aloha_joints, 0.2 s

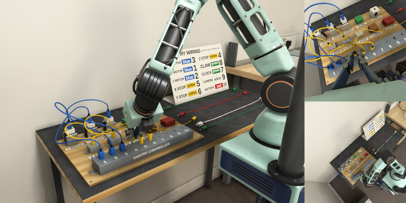R joints -18 34 56 129 -81 66 140, 346 294 98, 60 -14 -79, -19 -98 3, 13. Torso joints 308. Base. Camera -309 676 514, 76 -53 -37, -58 -82 -1
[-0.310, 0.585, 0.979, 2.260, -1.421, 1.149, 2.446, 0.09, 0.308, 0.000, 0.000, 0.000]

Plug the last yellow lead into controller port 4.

[-0.310, 0.585, 0.979, 2.259, -1.420, 1.149, 2.445, 0.00, 0.308, 0.000, 0.000, 0.000]
